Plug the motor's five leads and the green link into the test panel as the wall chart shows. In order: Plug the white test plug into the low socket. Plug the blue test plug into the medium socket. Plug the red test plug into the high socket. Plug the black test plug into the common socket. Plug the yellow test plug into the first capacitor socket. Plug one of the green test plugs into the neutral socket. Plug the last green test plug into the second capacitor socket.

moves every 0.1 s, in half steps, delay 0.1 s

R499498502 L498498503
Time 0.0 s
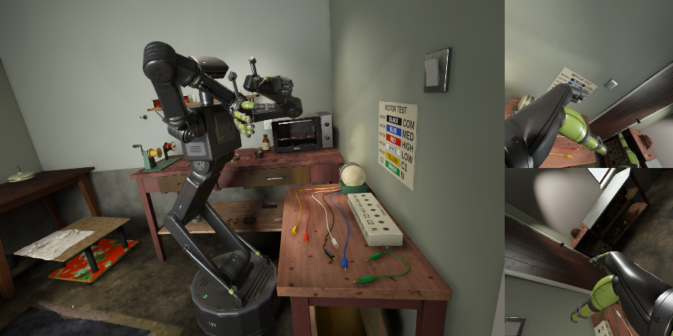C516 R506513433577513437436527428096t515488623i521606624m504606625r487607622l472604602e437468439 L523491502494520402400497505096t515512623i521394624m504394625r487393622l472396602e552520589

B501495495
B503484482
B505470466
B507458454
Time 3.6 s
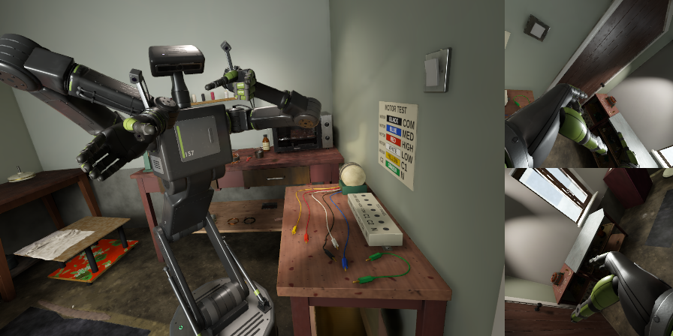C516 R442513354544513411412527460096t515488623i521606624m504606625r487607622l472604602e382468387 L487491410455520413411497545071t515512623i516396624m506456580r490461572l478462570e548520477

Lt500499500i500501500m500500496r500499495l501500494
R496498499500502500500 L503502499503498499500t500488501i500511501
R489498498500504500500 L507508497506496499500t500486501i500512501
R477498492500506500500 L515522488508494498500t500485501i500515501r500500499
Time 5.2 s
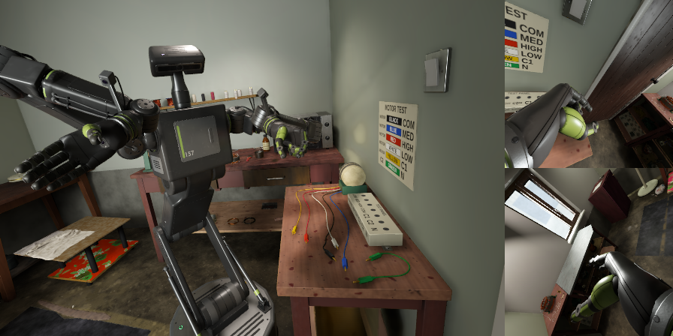C516 R422513346525513404406527479096t515488623i521606624m504606625r487607622l472604602e369470390 L522542407479551417403495522010t515471624i516436625m506456574r490460566l479461559e555541505

L545590537512490496500t499501500i499498500m500500501r500500501l500499500
L545594537514488497500t500501500m500500501e493520553
L544594534515488496500t500503501i499496501l500500501e493514546
L546594525515490496500e491518535
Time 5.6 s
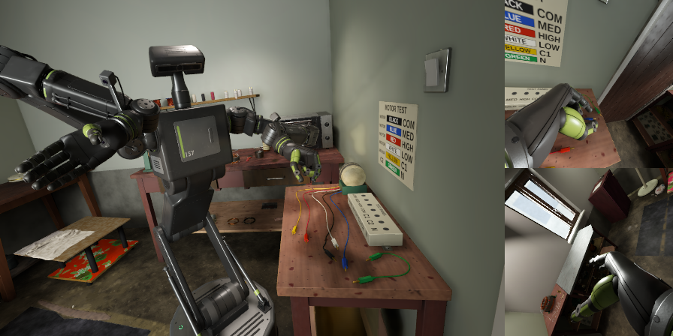C516 R422512346525513404406527479096t515488623i521606624m504606625r487607622l472604602e369470390 L533563415486560421401496514010t515471624i515436625m506456575r490460567l479460559e554547518

L547596517515490496500r500500499e492520523
L546594511515490496500
L541584508512490496500
L530572505509492497500
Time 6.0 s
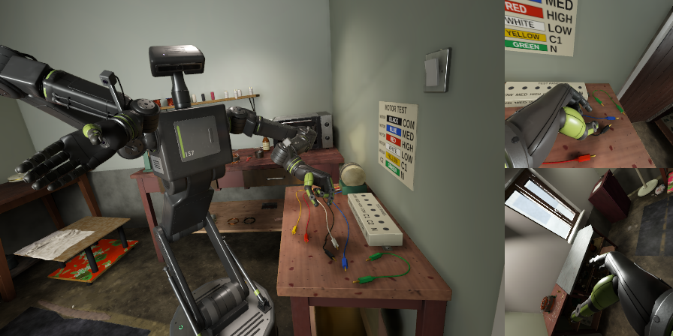C516 R423513346525513404406527479096t515488623i521606624m504606625r487607622l472604602e370470390 L543584418494569428400498507011t515472624i515435625m506456575r490460566l478461560e552551524

L521560504507494497500
L512542503
L505526503e498504499
L501512503
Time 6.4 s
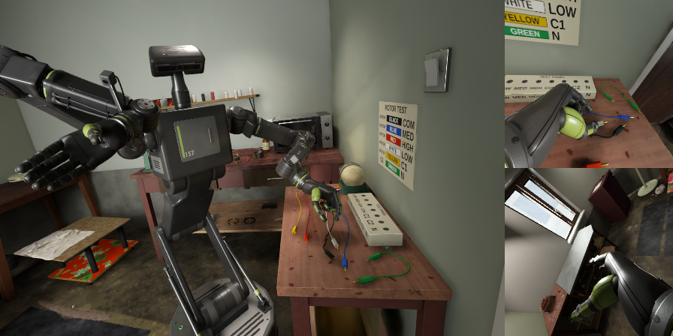C516 R422512346525513404406527479096t515488623i521606624m504606625r487607622l472604602e370470390 L548597419497572430400499503011t515472624i515435625m506456575r490460566l478461560e550555524

hold
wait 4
R498496503 L499496502
hold
hold
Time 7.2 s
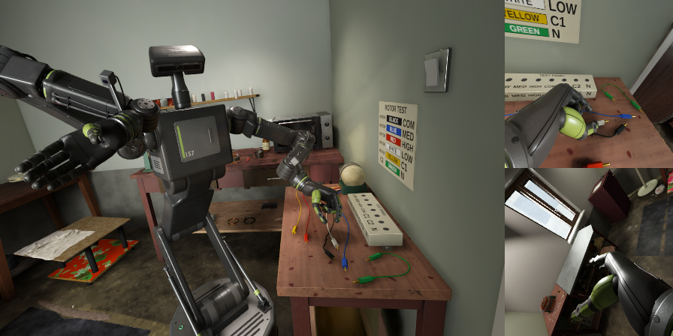C516 R422512346525513404406527479096t515488623i521606624m504606625r487607622l472604602e369470390 L548597419497572430400499503011t515472624i515435625m506456575r490460566l478461560e550555524

hold
L499506494
L499514487
L499524480500502500500
L498528477
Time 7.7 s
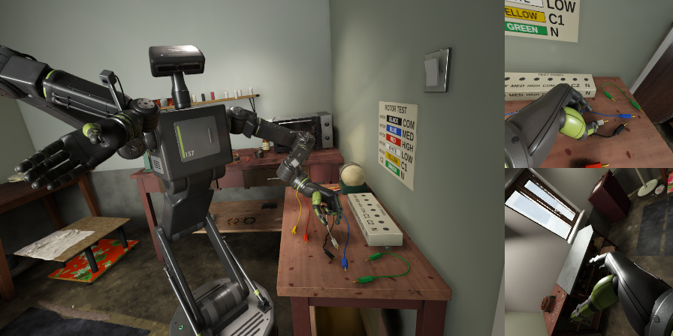C516 R422512346525513404406527479096t515488623i521606624m504606625r487607622l472604602e369470390 L548599418497572430400499503011t515472624i515435625m506456575r490460566l478461560e550556522

L498528482500504500500
L498524489
L499516494500502500500
L498510499
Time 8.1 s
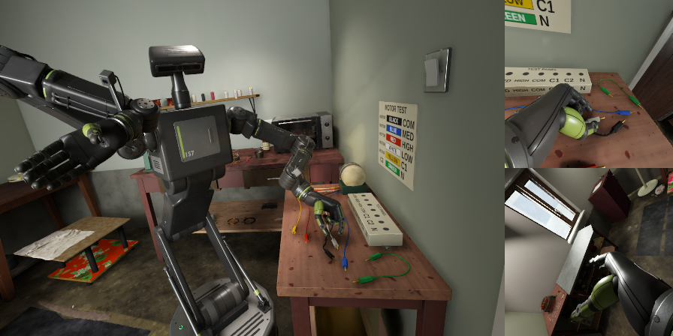C516 R422512346525513404406527479096t515488623i521606624m504606625r487607622l472604602e369470390 L547605413495572431400499505011t515472624i515435625m506456575r490460566l478461560e548560519

hold
L499500502
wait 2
L500500500
L500502500500496500500
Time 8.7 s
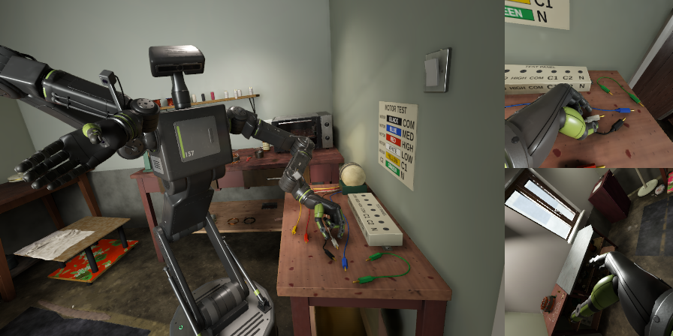C516 R422512346525513404406527479096t515488623i521606624m504606625r487607622l472604602e369470390 L547607413495572431400499506011t515472624i515435625m506456575r490460566l478461560e548561519

L500506500
L500508500
L501510503
L499510502
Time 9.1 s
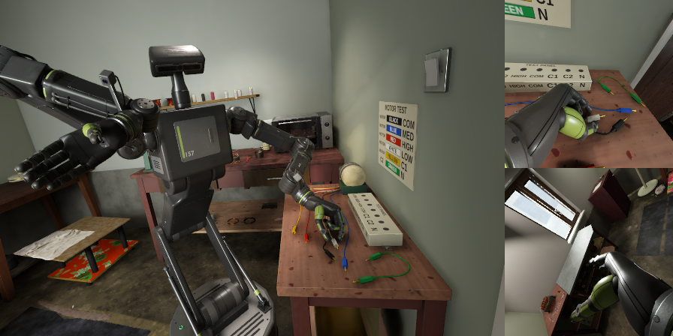C516 R422512346525513404406527479096t515488623i521606624m504606625r487607622l472604602e369470390 L548609413496572431400499504011t515472624i515435625m506456575r490460566l478461560e547562518

L499510502
L499510502e501498496
L501508503
L499498502
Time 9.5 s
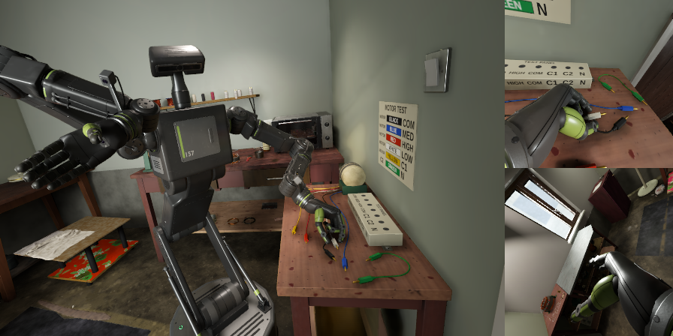C516 R422512346525513404406527479096t515488623i521606624m504606625r487607622l472604602e369470390 L548611413496572430400499504011t516472624i515435625m506456575r490460566l478461560e547562518

Lt499500500
hold
hold
hold
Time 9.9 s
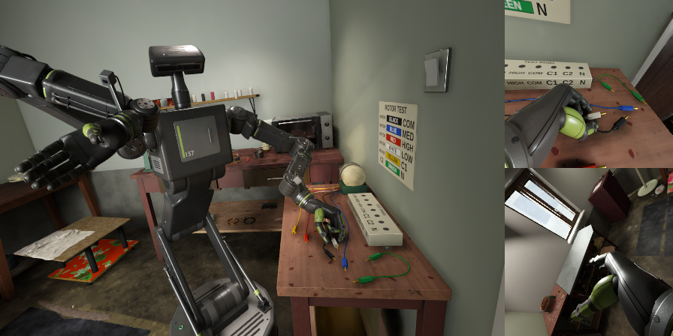C516 R422512346525513404406527479096t515488623i521606624m504606625r487607622l472604602e369470390 L547611413496572431400499504011t516472624i515435625m506456575r490460566l478461560e547562517

Lt499500500i500499500
L501498503t499495500i500504500e496508502
hold
L499500502i500504500
Lt499495500i500505500
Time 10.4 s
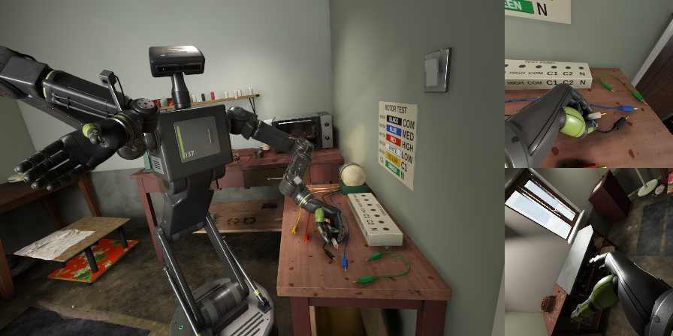C516 R422512346525513404406527479096t515488623i521606624m504606625r487607622l472604602e369470390 L548611413496572431400499504006t516468625i515438625m506456575r490460566l478461560e546563518

Lt499495500
Lt499495500i500505500
Lt499498500i500501500
Lt500495498i501505498m500500499l500500499
Lt500491496i502509496m500500497r500500497l501500497
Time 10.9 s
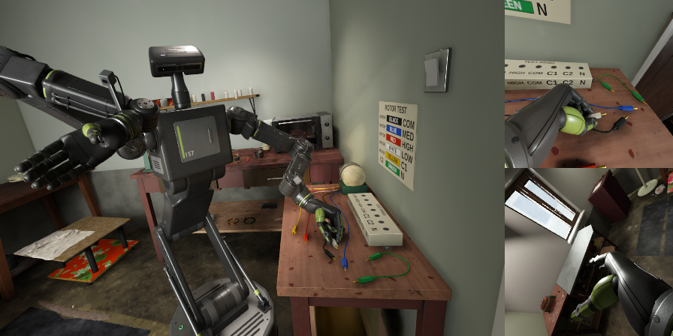C516 R422512346525513404406527479096t515488623i521606624m504606625r487607622l472604602e369470390 L547611413496572431400499504001t516465625i516442626m506456574r490460566l478461560e546563518

Lt500488496i502511496
Lt500492497i501506498m500500497r500500497l501499497
Lt499495498i500503499m500500497r500500497l501500497
L501500503m500500497
Lt499495499m500500497r500499497l500499498
Lt500494499i501505499m500500497l500499499
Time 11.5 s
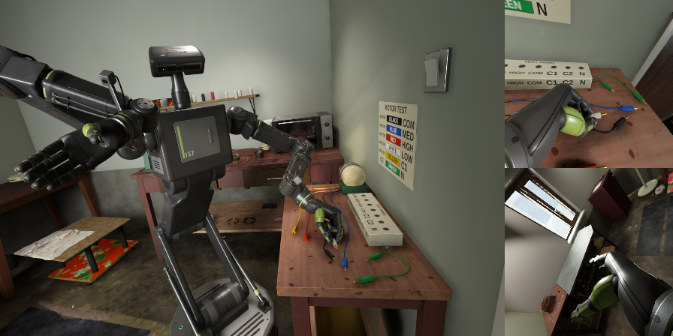C516 R422512346525513404406527479096t515488623i521606624m504606625r487607622l472604602e369470390 L548611413496572431400499504000t516465624i516443625m506456569r490460561l479460555e546563518

Lt500492498i501506498m500500497l500499499
Lt500491497i501507498m500500497r500499498l500499498
Lt500490497i501508497m500500497
Lt500489496i501509497m500500497r500499498
L499498502r500499498l500499499
L499496502t500489496
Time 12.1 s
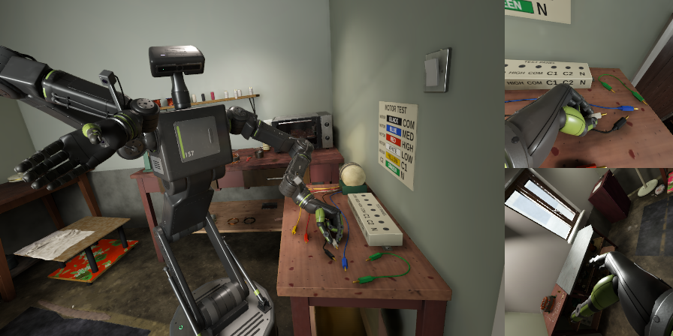C516 R422512346525513404406527479096t515488623i521606624m504606625r487607622l472604602e369470390 L548611413496572431400499504000t516464624i516444625m506456564r490458558l478459552e546563518

L501492503m500499499r499499499
L501486503t499493498i501507498r499499499l500500499
L499486502i501506498
L497490501t499498500i500502499
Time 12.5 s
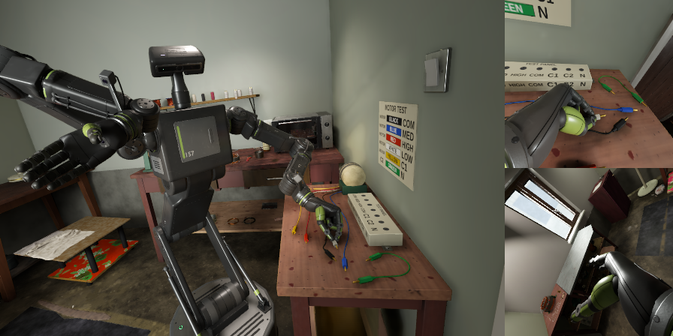C516 R422512346525513404406527479096t515488623i521606624m504606625r487607622l472604602e369470390 L548609413497572431400499504000t516459623i517447624m506455563r490457556l478458551e547562518

L500492500t500497499i501503499m500501501r500500501l501501501
L500494500t499504502i499496502m500501504r500501503l501501503
L499496502t499500502i500500502m500502511r500503510l501503509
Li500502501
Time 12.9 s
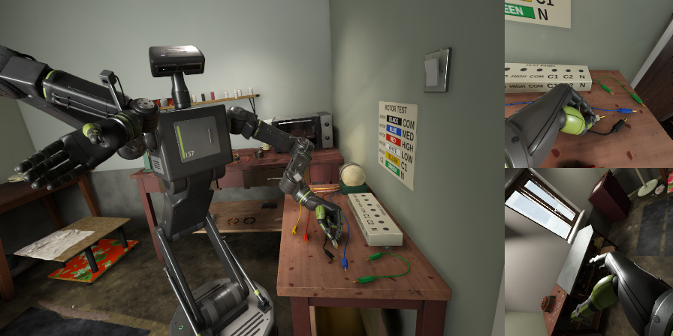C516 R422512346525513404406527479096t515488623i521606624m504606625r487607622l472604602e369470390 L548608413496572431400499504000t516461624i516445625m506456565r490458558l478459553e547562518

Lt500496500i501505499m500500507r500501506
Lt500495498i501506498l500500501
Lt500496499i500504499
Lt500504499i499496500
L499494502t500513500i499487500
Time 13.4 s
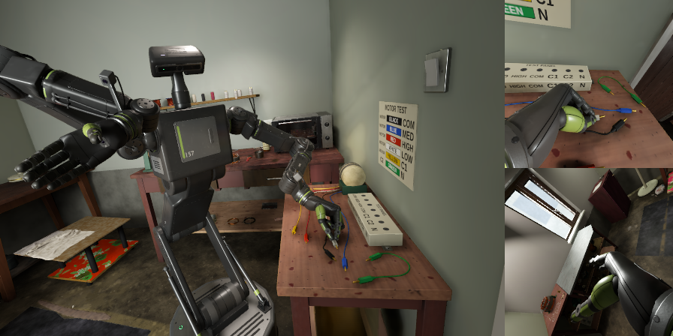C516 R422512346525513404406527479096t515488623i521606624m504606625r487607622l472604602e369470390 L548608413496572431400499504000t515459624i517448626m506456574r490460566l478461559e547562518

L498488506t500516500i498481501
L499478512i499487500
L499466516
L498462518
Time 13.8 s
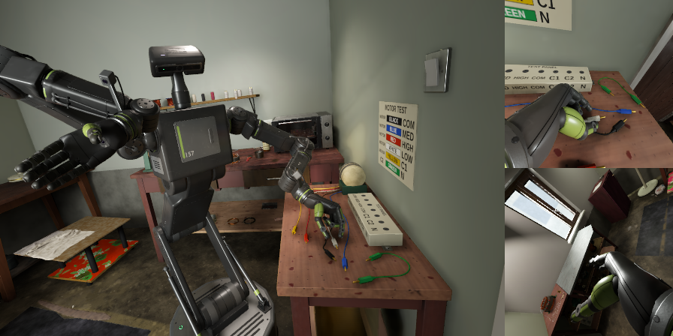C516 R422512346525513404406527479096t515488623i521606624m504606625r487607622l472604602e369470390 L548606414496572431400499504015t515474625i515432626m506456574r490460566l478461559e547561519

L500470514
L499482509
L499492504
hold
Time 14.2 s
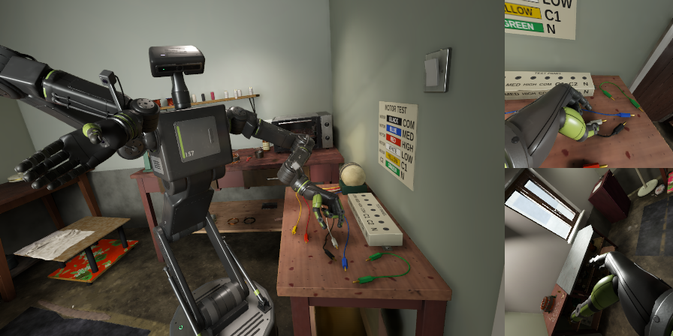C516 R422512346525513404406527479096t515488623i521606624m504606625r487607622l472604602e369470390 L548600417497572431400499504017t515476625i515431626m506456574r490460566l478461559e549558522

hold
Li500499500
Lt500503501i499495501
Lt500513502i499484502
Lt500526501i500474501
Lt501530498i501473498
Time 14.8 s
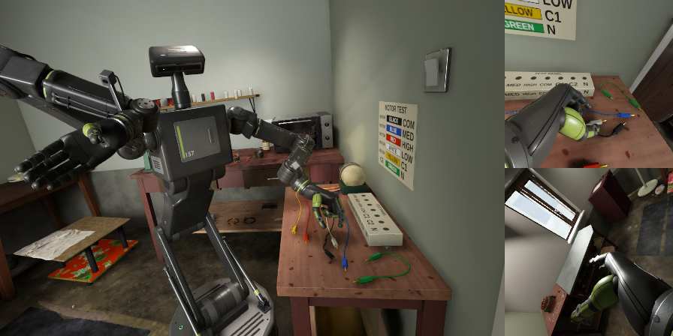C516 R422512346525513404406527479096t515488623i521606624m504606625r487607622l472604602e369470390 L548600417496572431400499504024t515480626i514425627m506456574r490460566l478461559e549558522

Lt500524496i501479496
Lt500513497
hold
hold
